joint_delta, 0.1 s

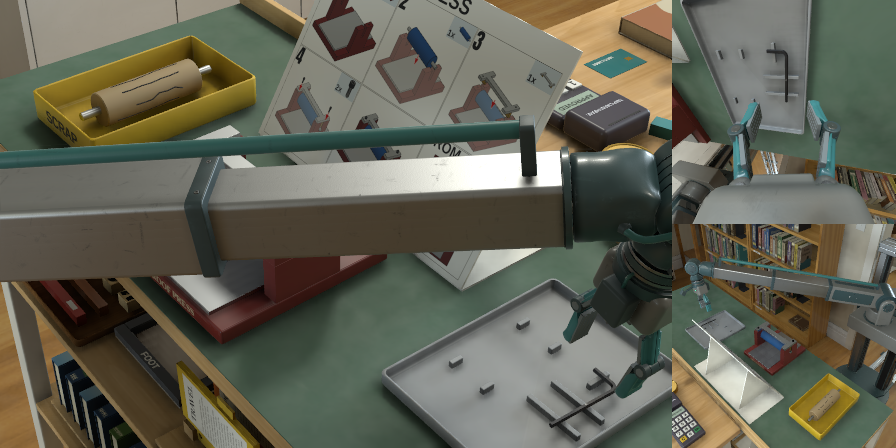R joints 46 99 273 273 10 -108 140, 745 -658 105, 1 24 -97, -5 -97 -24, 59. Torso joints 541. Base. Camera 70 -1090 832, 50 62 -60, 78 -62 0

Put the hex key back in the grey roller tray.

R502522505505501478503500 B500500500
